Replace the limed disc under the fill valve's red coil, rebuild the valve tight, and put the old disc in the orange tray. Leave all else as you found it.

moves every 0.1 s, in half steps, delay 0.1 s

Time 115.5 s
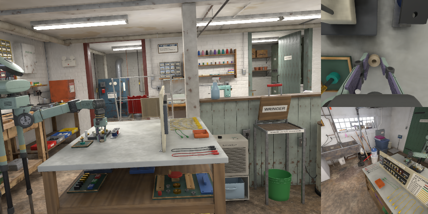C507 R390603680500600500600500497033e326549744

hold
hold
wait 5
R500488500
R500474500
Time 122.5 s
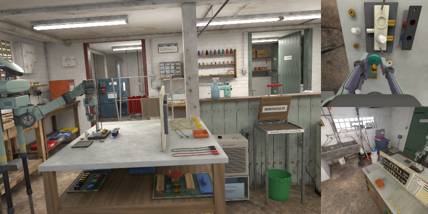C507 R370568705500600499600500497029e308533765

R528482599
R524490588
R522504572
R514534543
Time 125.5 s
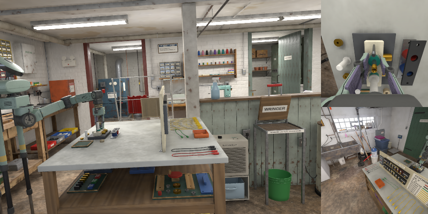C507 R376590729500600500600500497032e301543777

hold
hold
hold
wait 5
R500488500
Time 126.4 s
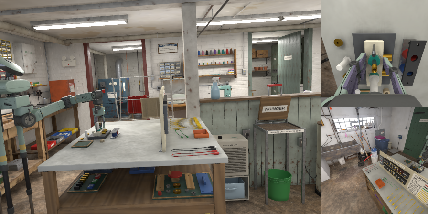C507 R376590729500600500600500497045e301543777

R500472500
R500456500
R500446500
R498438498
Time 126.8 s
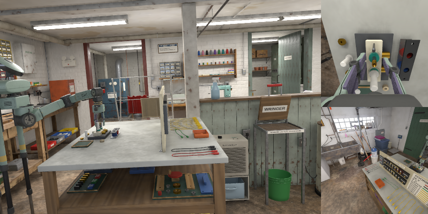C507 R376584729500600500600500497045e301540776

R494440499
R479456495
R460478491
R438502486
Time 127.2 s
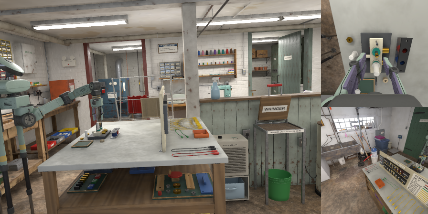C507 R373573728501600500600499497044e299535774

R419520481
R415530481
R419536481
R440550486
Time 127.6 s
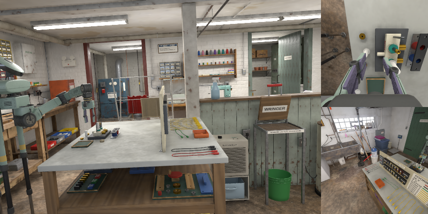C507 R356577725501600501600499497044e291535781

R467558492
R485552496
R494536499498500502500
R498520500
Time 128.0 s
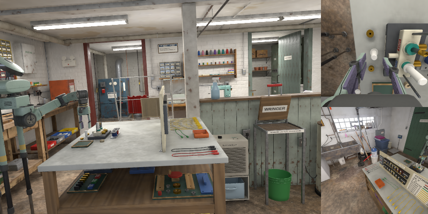C507 R350588723501600500600500497045e286539786

hold
hold
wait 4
R500508500500500500486
R500520500
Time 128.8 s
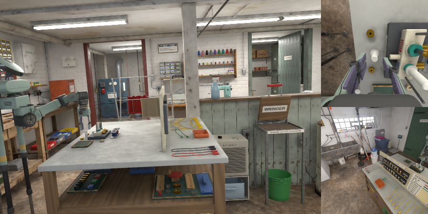C507 R350589723500600500600500497045e286541786

R500534500
R502540500
R502536500
R500522500
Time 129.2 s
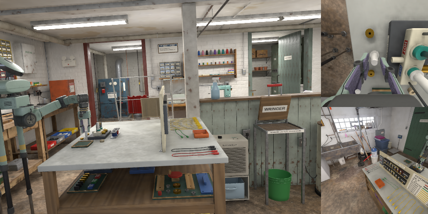C507 R350596723500600500600500497030e287544787

R498512500
hold
R500500500
hold
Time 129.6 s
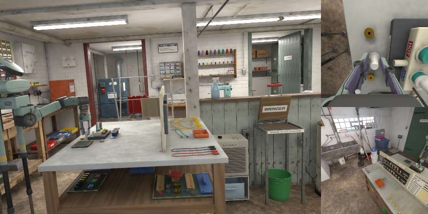C507 R350599723500600500600500497030e287545787

hold
hold
hold
hold
R500500500500500500483
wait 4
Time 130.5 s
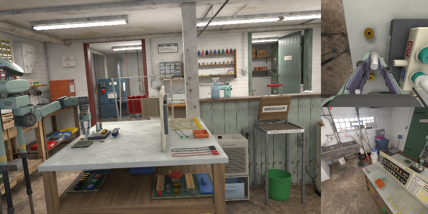C507 R350599723500600500600500497019e287545787

hold
hold
hold
R500488500
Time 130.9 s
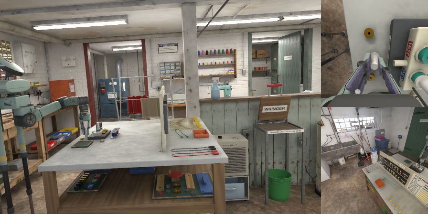C507 R350599723500600500600500497018e287545787

R500474500
R500462500
R500454500
R502448500
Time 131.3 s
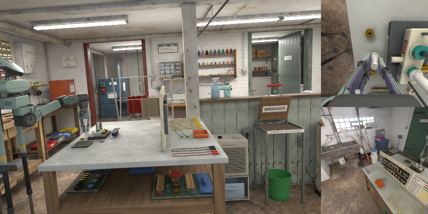C507 R350593723500600500600500497018e286543787

R506444501
R523442505
R542438510
R562440514
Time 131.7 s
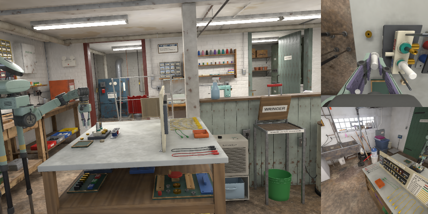C507 R353580724500600500600500497018e287537784

R577446516
R581454517
R575460518
R558480514
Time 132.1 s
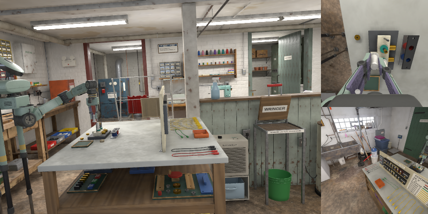C507 R369569727499600499600501497018e296533777

R540504509
R523522505
R508526503
R502516502
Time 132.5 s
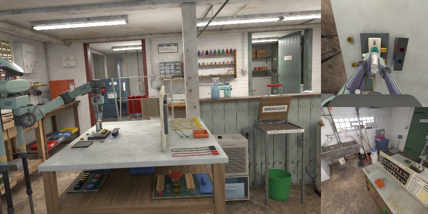C507 R376570729500600500600500497018e301533772

R500506500
hold
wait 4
R500502500
R500506502
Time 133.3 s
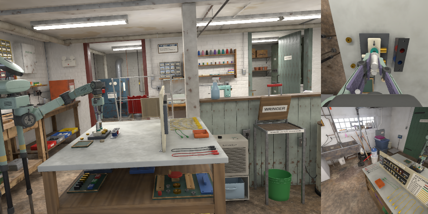C507 R376572729500600500600500497018e301534773

R500510502
R500512500
R500512500
R500510500
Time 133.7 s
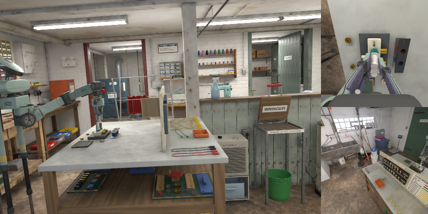C507 R376574729500600500600500497018e301535773

R500510500
R500510500
R500510500
R500510500
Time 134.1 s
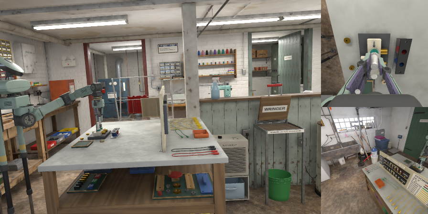C507 R376576729500600500600500497018e301536774

R498512500
R500512500
R500510500
R500510500
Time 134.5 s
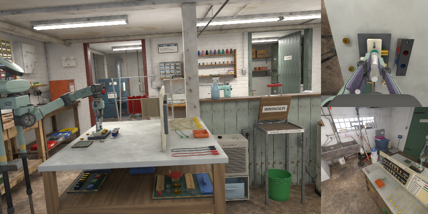C507 R376578729500600500600500497018e301537775

R500510500
R500510500
R500510500
R500510500
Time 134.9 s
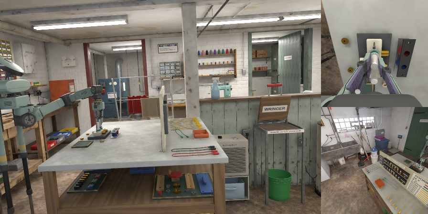C507 R376581729500600500600500497018e301538775

R500510500
R500512500
hold
R500504500
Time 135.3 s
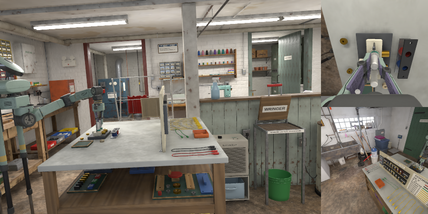C507 R376583729500600500600500497018e301539775

hold
hold
R500500500500500500513
hold
hold
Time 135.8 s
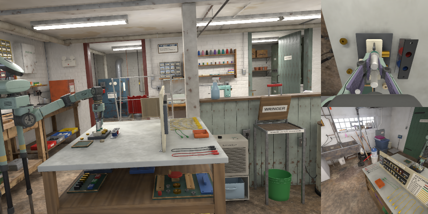C507 R376583729500600500600500497021e301539776

hold
hold
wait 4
R500488500500500500524
R500472500
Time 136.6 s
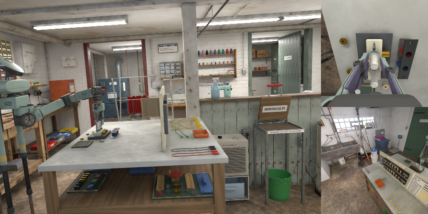C507 R376583729500600500600500497031e301539776

R500454500
R502444500
R512444496
R525458493
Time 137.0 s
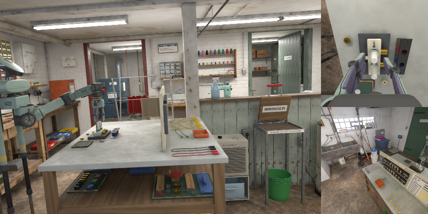C507 R376574729500600500600500497052e301535774

R550484485
R574510480
R591526475
R597532473
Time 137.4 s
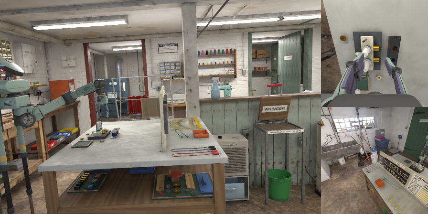C507 R386570727500600500600500497055e309534765

R583538474
R564548481
R539566491
R516576498
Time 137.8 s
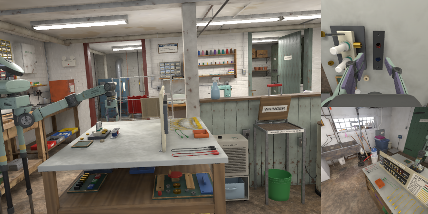C507 R404578722499600500600501497055e321539749

R504564501
R502542500
R500520498
R500506500
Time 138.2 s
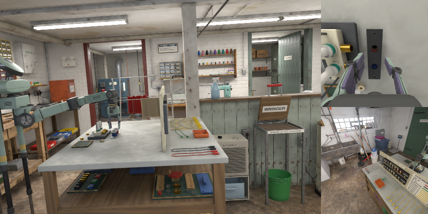C507 R406591721500600500600500497055e322545751

hold
hold
hold
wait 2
R500512500
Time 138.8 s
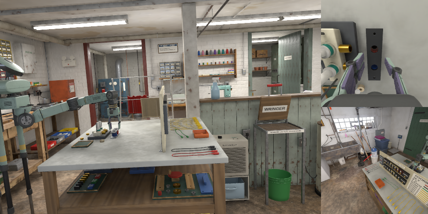C507 R406592721500600500600500497055e322545751

R500526500
R500546500
R500556500
R500548500
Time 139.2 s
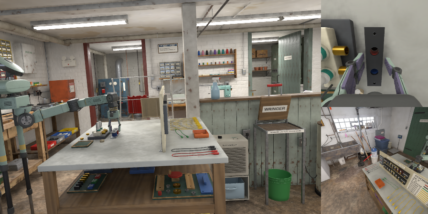C507 R406599721500600500600500497055e322548752

R500532500
R500514500
hold
hold
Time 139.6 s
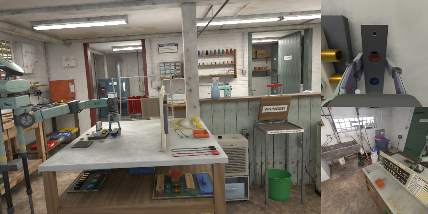C507 R406605721500600500600500497055e322551753

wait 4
R500500500500500500478
hold
hold
hold
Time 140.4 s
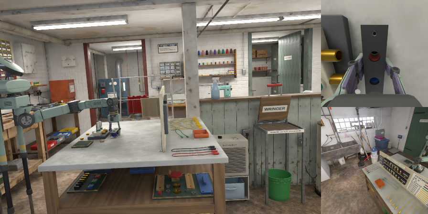C507 R406605721500600500600500497045e322551754

hold
hold
hold
hold
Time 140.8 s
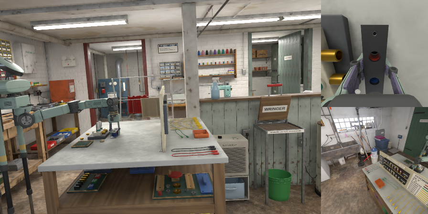C507 R406605721500600500600500497041e322551753

hold
hold
R500486500
R500472500
R500454500
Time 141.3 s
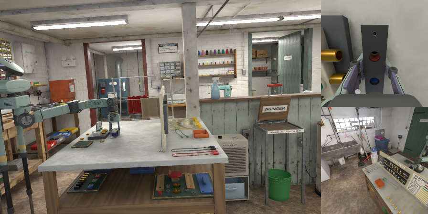C507 R406604721500600500600500497041e322551753

R500444500
R500442498
R500442498
R500442500
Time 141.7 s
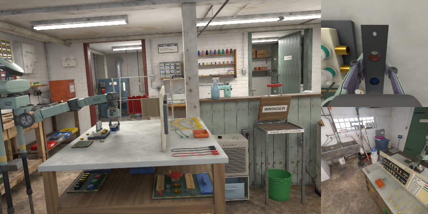C507 R406594721500600500600500497041e322546751

R494442501
R478438501
R458436502
R434440503
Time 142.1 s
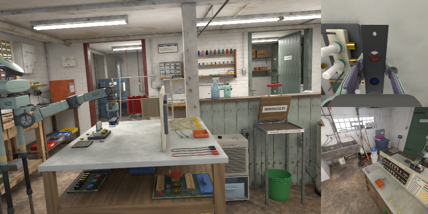C507 R404581721500600500600500497041e321540750

R414448504
R404454505
R410460504
R428482502
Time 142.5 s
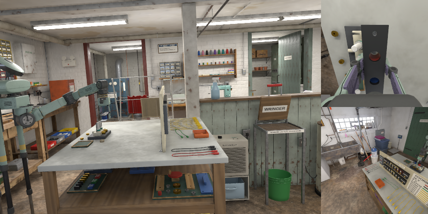C507 R388570722501600500600499497041e310533763

R452504501
R474522502
R490526501
R498516500
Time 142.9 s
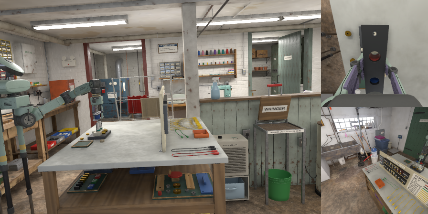C507 R376570722500600500600500497041e303533770

hold
hold
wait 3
R498502500
R498506500
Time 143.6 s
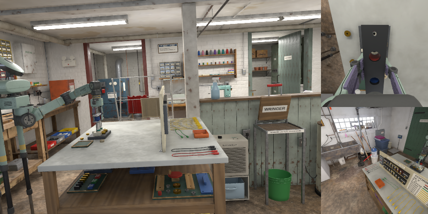C507 R376572722500600500600500497041e303534771

R500508500
R500508500
R500508500
R500508500
